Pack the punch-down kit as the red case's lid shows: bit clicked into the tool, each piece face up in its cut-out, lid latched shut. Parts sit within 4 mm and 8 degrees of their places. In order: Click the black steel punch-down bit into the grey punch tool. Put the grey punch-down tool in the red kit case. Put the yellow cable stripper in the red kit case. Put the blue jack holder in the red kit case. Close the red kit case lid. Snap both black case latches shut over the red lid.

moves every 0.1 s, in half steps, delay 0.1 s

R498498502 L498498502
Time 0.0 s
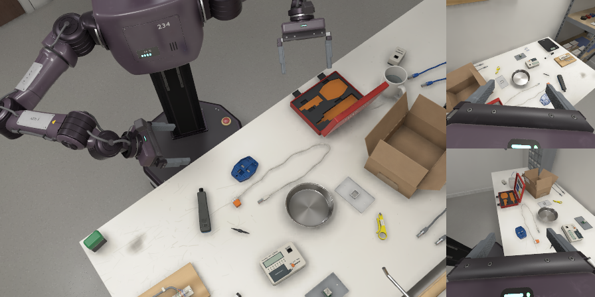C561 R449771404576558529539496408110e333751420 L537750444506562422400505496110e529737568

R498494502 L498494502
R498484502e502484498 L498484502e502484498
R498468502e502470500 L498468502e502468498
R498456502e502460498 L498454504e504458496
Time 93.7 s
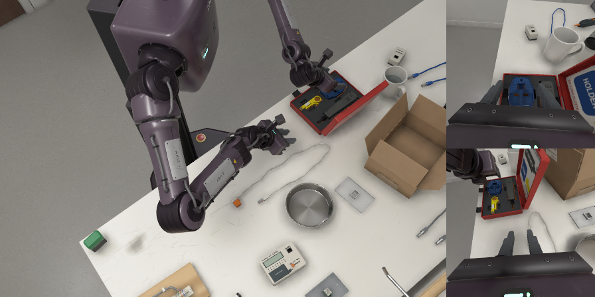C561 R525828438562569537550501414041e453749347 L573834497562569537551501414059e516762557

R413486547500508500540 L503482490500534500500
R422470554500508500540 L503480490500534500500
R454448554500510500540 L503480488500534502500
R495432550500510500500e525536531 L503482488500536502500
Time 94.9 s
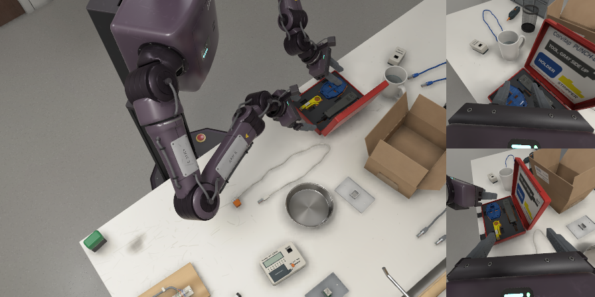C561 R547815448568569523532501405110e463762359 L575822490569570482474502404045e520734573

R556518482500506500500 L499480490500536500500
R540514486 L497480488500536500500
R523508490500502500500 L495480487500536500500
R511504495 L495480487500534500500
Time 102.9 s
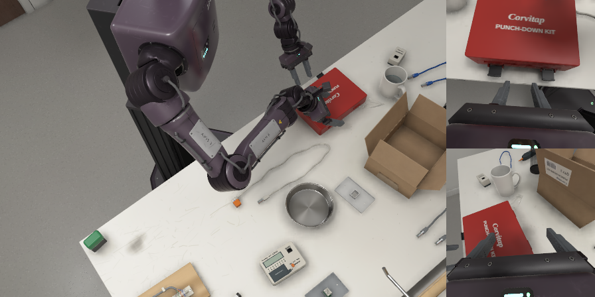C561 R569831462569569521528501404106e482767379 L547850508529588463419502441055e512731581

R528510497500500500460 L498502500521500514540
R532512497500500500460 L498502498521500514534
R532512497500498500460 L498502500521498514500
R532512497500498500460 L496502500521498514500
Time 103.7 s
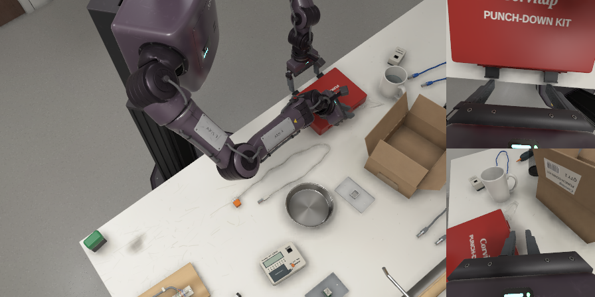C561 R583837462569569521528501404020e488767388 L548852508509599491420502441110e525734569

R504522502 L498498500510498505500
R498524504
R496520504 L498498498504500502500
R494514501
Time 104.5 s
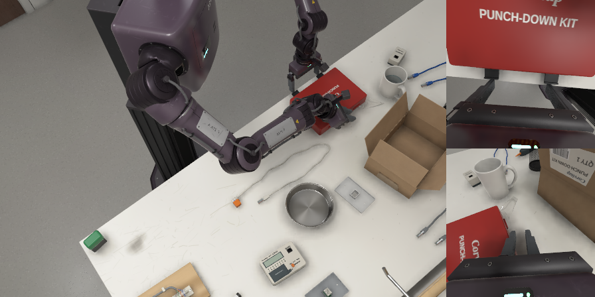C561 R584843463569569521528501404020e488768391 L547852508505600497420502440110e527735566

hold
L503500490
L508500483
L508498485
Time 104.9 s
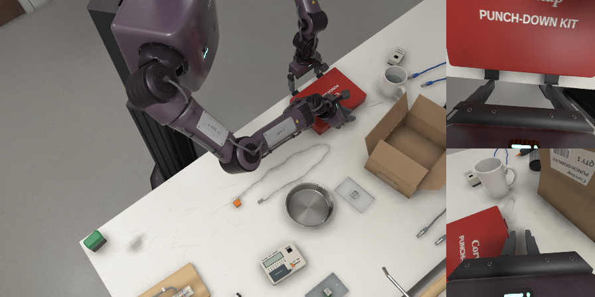C561 R584843463569569521528501404019e488768391 L548852507504600498420502440110e528735564

hold
L505492488e507494495
L505486490e504492498
L505484488e502492502
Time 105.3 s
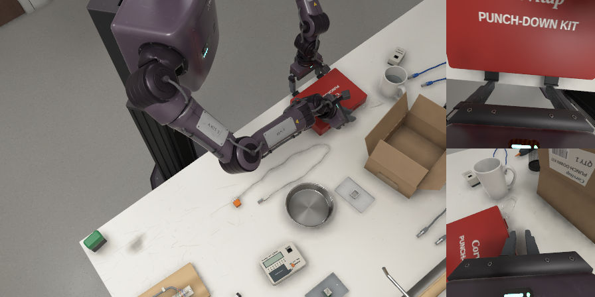C561 R584843462569569521528501404019e488768391 L548852507504600499420502440110e529735564

L505482486e502494500
L508480485e504492498
L508482483
L510486483
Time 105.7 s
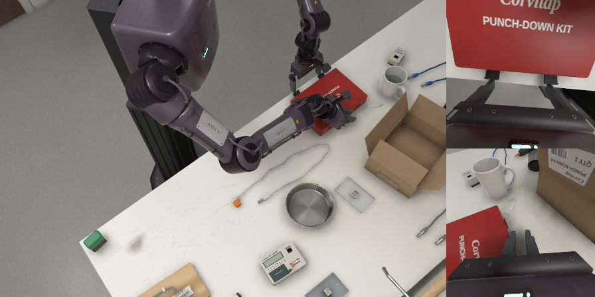C561 R584843462569569521528501404019e488768392 L549849506504600499420502440110e529733564

L510492481
L510496483
L507498487
hold
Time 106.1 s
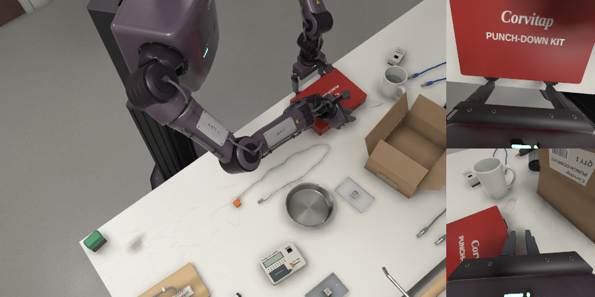C561 R584843462569569521528501404019e488768392 L551847503504600498420502440110e530733562

hold
R496482500e496502498 L493496509496500498500
R494462497 L483492524492502495500
R479444488 L480480538485502490500
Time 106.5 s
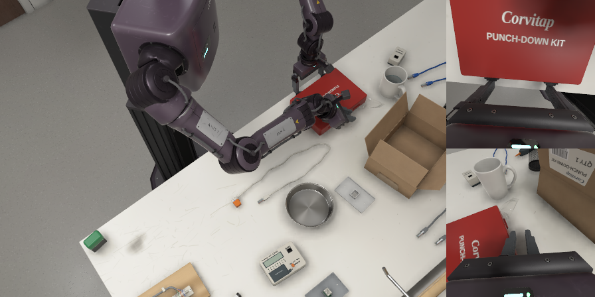C561 R584841463569569521529501404020e487768390 L550847505505600497420502440110e528732566

R460438478 L486470539476500483500
R441438472 L490464537472500479500
R431444469 L495462534472500479500
R435452469 L497462530472500479500
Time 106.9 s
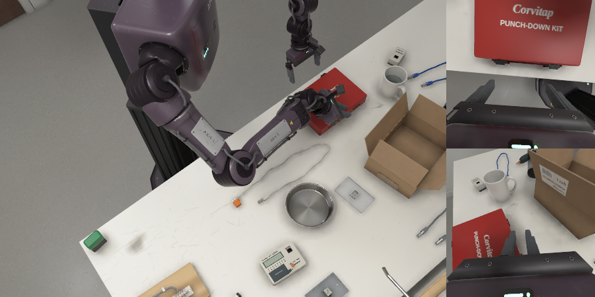C561 R574828458569569521529501404020e481765376 L547841513518596479420502440110e510724584

R445460472 L499466526476502481500
R456470479 L498476522481502486500
R467478487 L499482514485500488500
R479486492 L497488508491500493500
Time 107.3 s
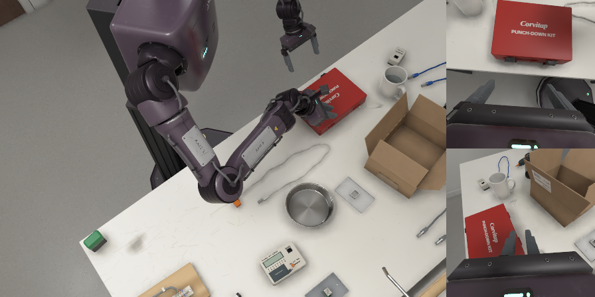C561 R563820453569569521529501404020e475763367 L547834519529588464419502441110e498719590

R488492495 L498492504496500498500
hold
hold
hold
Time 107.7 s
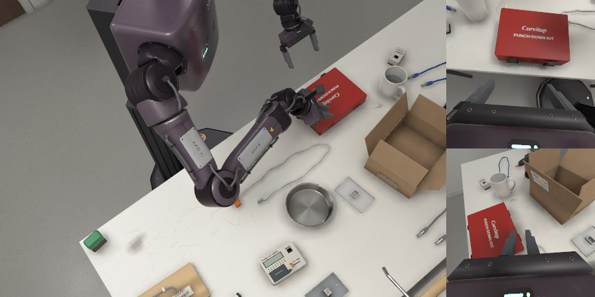C561 R561819452569569521529501404020e474763366 L547833520531587461420502441110e496718591

hold
hold
hold
R498498498
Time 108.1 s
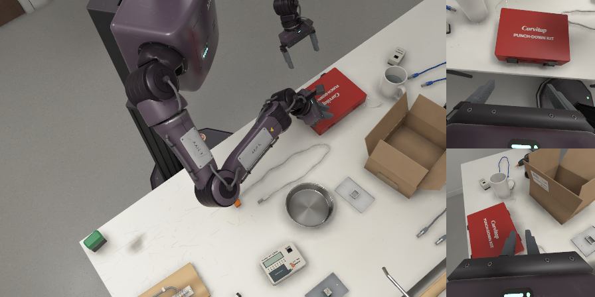C561 R561819452569569521529501404020e474763366 L547833520531587461420502441110e496718591

hold
hold
hold
hold
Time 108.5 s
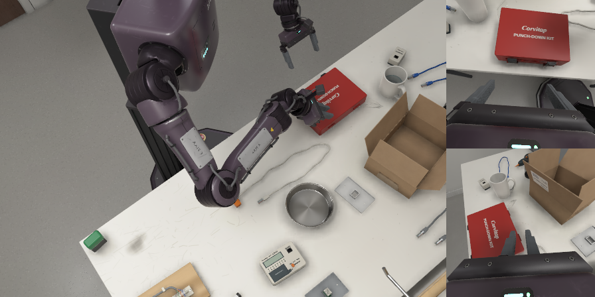C561 R561819452569569521529501404020e474763366 L547833520531587461420502441110e496718591

hold
hold
hold
hold
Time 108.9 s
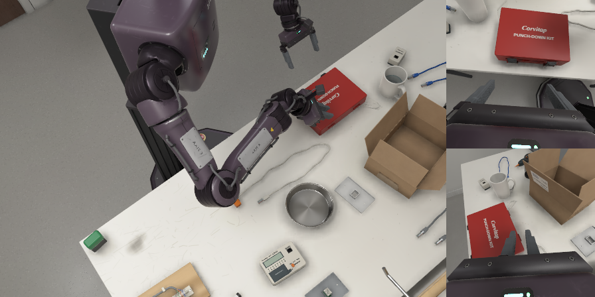C561 R561819452569569521529501404020e474763366 L547833520531587461420502441110e496718591

hold
hold
hold
hold
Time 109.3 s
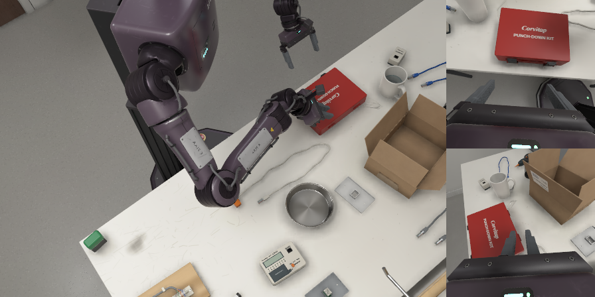C561 R561819452569569521529501404020e474763366 L547833520531587461420502441110e496718591

hold
hold
hold
hold
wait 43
done
